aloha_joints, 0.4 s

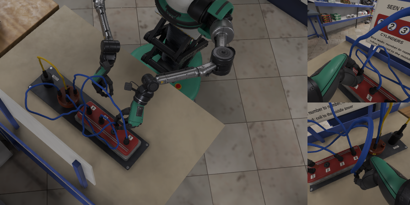R joints 123 14 -99 68 90 -67 114, 678 54 113, 9 65 -75, 70 -58 -41, 3, tips 14 34 124, 16 59 124, 7 46 62, -10 43 55, -22 42 50. L joints 128 34 -106 69 75 -57 109, 776 186 171, 47 -49 -73, -64 -76 11, 4, tips 15 -34 124, 15 -61 127, 6 -45 62, -10 -43 56, -22 -42 51. Torso joints 155. Base. Camera 1178 515 1559, -38 -18 -91, -61 78 10
[2.231, 0.593, -1.854, 1.198, 1.317, -0.995, 1.898, 0.04, 0.015, -0.034, 0.124, 0.015, -0.061, 0.127, 0.006, -0.045, 0.062, -0.010, -0.043, 0.056, -0.022, -0.042, 0.051, 2.141, 0.243, -1.727, 1.182, 1.567, -1.171, 1.984, 0.03, 0.014, 0.034, 0.124, 0.016, 0.059, 0.124, 0.007, 0.046, 0.062, -0.010, 0.043, 0.055, -0.022, 0.042, 0.050, 0.155, 0.000, 0.000, 0.000]

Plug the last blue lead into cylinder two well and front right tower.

[2.204, 0.656, -1.938, 1.366, 1.026, -0.836, 2.200, 0.00, 0.016, -0.050, 0.119, 0.018, -0.043, 0.121, 0.006, -0.045, 0.063, -0.010, -0.043, 0.056, -0.022, -0.042, 0.051, 2.091, 0.226, -1.739, 1.167, 1.532, -1.130, 1.998, 0.00, 0.017, 0.047, 0.120, 0.018, 0.048, 0.121, 0.007, 0.046, 0.062, -0.011, 0.043, 0.055, -0.022, 0.042, 0.050, 0.154, 0.000, 0.000, 0.000]
